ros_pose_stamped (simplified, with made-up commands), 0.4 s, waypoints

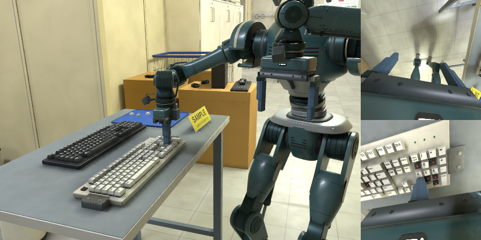R 450 -273 44, 1 0 -100, -92 -39 -1, 0. L 488 171 228, 0 0 -100, 0 -100 0, 110. Base. Camera 1171 509 419, -68 -68 -28, -70 72 -3
right_pose: {position: {x: 0.4500, y: -0.2730, z: 0.0439}, orientation: {x: -0.833, y: 0.553, z: -0.002, w: 0.004}}
right_gripper: {position: 0.0000}
left_pose: {position: {x: 0.4875, y: 0.1710, z: 0.2282}, orientation: {x: 1.000, y: 0.001, z: 0.001, w: 0.001}}
left_gripper: {position: 0.1100}
base: {forward: 0.0000, left: 0.0000, turn_left: 0.000}

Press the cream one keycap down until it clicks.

right_pose: {position: {x: 0.4372, y: -0.2872, z: 0.0594}, orientation: {x: -0.837, y: 0.547, z: 0.001, w: -0.001}}
right_gripper: {position: 0.0230}
left_pose: {position: {x: 0.4893, y: 0.1703, z: 0.2277}, orientation: {x: 1.000, y: 0.001, z: 0.000, w: 0.000}}
base: {forward: -0.0001, left: 0.0000, turn_left: 0.000}
